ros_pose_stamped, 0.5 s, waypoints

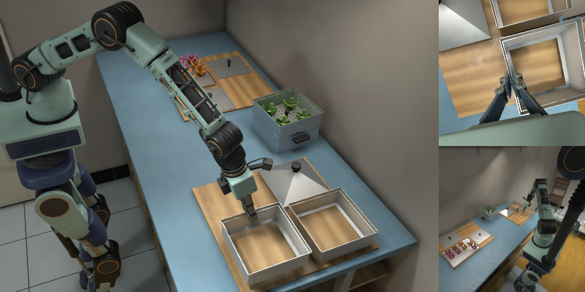R 479 -478 928, 26 -9 -96, 0 -100 9, 4. Base. Camera 118 -1148 1822, 28 71 -65, 93 -37 0
pose: {position: {x: 0.4787, y: -0.4777, z: 0.9279}, orientation: {x: 0.990, y: 0.007, z: 0.130, w: 0.045}}
gripper: {position: 0.0043}
base: {forward: 0.0000, left: 0.0000, turn_left: 0.000}

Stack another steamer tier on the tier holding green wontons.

pose: {position: {x: 0.5197, y: -0.4144, z: 1.0114}, orientation: {x: 0.990, y: 0.015, z: 0.131, w: 0.049}}
gripper: {position: 0.0000}
base: {forward: -0.0001, left: 0.0001, turn_left: 0.000}
